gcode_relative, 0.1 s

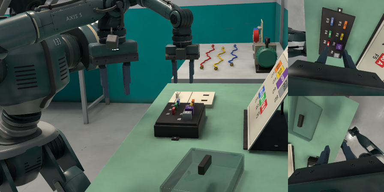R 416 3 243, 0 0 -100, -53 -85 0, 42. L 321 424 171, 0 -1 -100, 90 44 0, 44. Base. Camera 1082 -652 486, -64 72 -27, 76 65 -6

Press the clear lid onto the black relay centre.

T1 G91 G1 X0.6 Y-0.9 Z-0.2 A0.0 B0.0 C-3.8 S41.8
T2 G91 G1 X-15.9 Y16.9 Z-0.4
